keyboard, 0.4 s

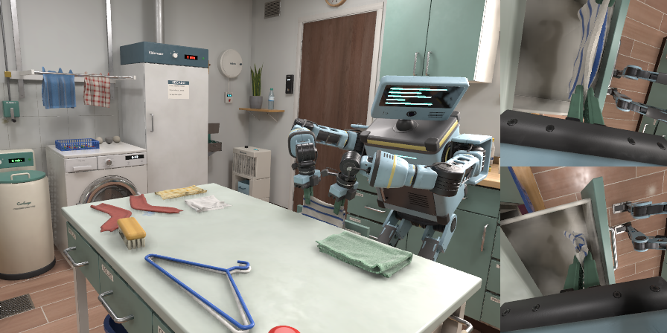R 255 421 1420, 15 98 9, 75 -17 64, 4. L 347 422 1310, -7 94 33, 76 -17 63, 4. Base. Camera 1300, 1 20 98, 100 -3 0

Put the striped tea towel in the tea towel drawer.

R> d3 f3 w4 i1 l1 x3 L> d4 f3 w4 i1 l1 x4
